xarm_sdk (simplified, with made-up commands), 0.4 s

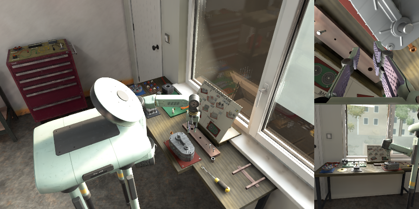R 647 156 146, 0 0 -100, -73 68 1, 28. Base. Camera -6 -764 1209, 32 73 -60, 90 -43 -4
arm.set_servo_cartesian([646.8, 156.3, 146.1, 179.7, 0.0, -132.8])
arm.set_gripper_position(196)
base.move(0.0, 0.0, 0.0)

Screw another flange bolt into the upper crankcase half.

arm.set_servo_cartesian([679.9, 112.3, 145.8, 180.3, 0.3, -79.9])
base.move(0.1, 0.1, 0.0)
